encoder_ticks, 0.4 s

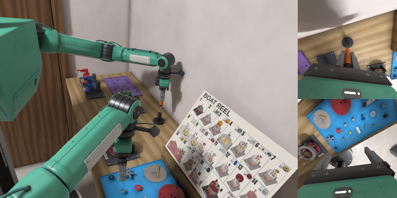R joints 69 54 -69 116 -99 98 -121, 518 -257 998, 0 0 -100, 0 -100 0, 110. L joints 69 33 -65 76 68 -97 34, 705 240 957, 2 0 -100, -7 -100 0, 19. Torso joints 680. Base. Camera 530 -764 1536, 9 86 -50, 100 -6 8
2836,2659,1260,3365,916,3168,673,110,2830,2421,1312,2917,2826,942,2432,19,680,0,0,2048

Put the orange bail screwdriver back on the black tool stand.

2836,2658,1260,3364,916,3168,673,110,2818,2419,1309,2910,2819,955,2428,0,680,0,0,2048
